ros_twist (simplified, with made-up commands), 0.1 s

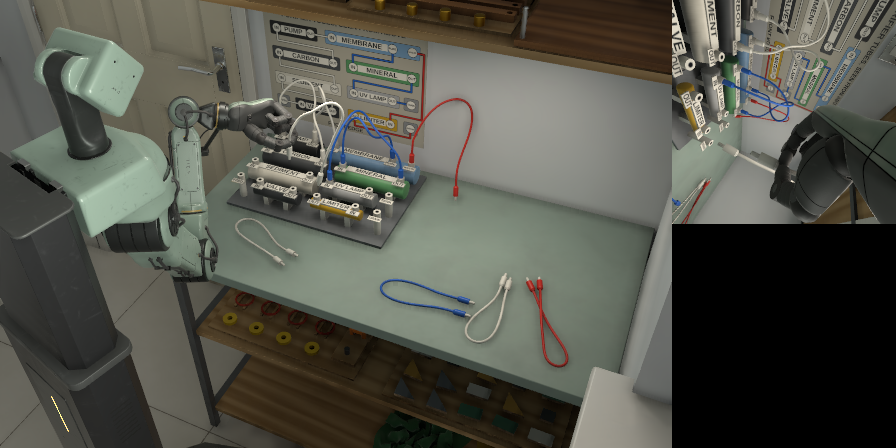R 569 107 285, 16 -94 -31, 98 17 0, 0, tips 24 45 129, 27 62 131, 8 55 75, -14 52 67. Base. Camera -414 -946 1249, 55 52 -65, 66 -75 -4

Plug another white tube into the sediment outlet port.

twist: {linear: {x: 0.001, y: -0.010, z: -0.150}, angular: {x: 0.00, y: 0.00, z: 0.00}}
gripper: {position: 0.000}
thumb: {thumb_x: 0.000, thumb_y: 0.000, thumb_z: 0.000}
index: {index_x: 0.000, index_y: 0.000, index_z: 0.000}
middle: {middle_x: 0.000, middle_y: 0.000, middle_z: 0.000}
ring: {ring_x: 0.000, ring_y: 0.000, ring_z: 0.000}
cmd_vel: {linear: {x: 0.000, y: 0.000}, angular: {z: 0.00}}
